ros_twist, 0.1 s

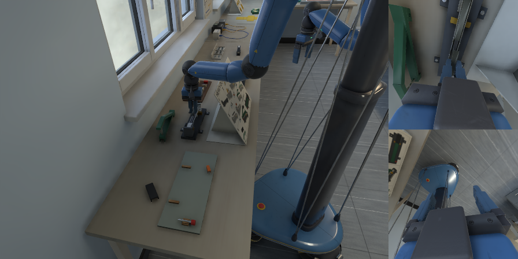R 261 -240 1010, 0 0 -100, 0 -100 0, 94. L 453 325 839, -1 0 -100, -72 -69 0, 12. Base. Camera -398 892 1501, 66 -44 -61, -59 -81 -6

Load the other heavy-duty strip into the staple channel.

right_twist: {linear: {x: 0.000, y: 0.000, z: 0.000}, angular: {x: 0.00, y: 0.00, z: 0.00}}
right_gripper: {position: 0.094}
left_twist: {linear: {x: 0.025, y: -0.019, z: -0.035}, angular: {x: -0.01, y: -0.01, z: -0.15}}
left_gripper: {position: 0.008}
cmd_vel: {linear: {x: 0.000, y: 0.000}, angular: {z: 0.00}}
